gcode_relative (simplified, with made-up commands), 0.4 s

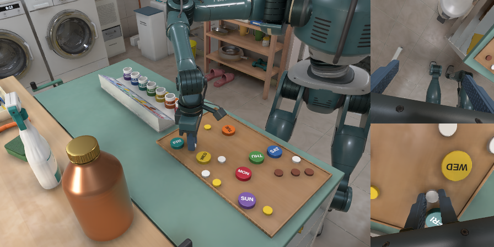R 485 -323 22, 0 0 -100, 97 25 0, 22. L 446 242 235, 0 0 -100, 0 -100 0, 110. Base. Camera 1046 -31 596, -69 -38 -62, -45 89 -5

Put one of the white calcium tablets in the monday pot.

T1 G91 G1 X-8.3 Y-7.0 Z17.1 A0.0 B0.1 C0.2 S20.5
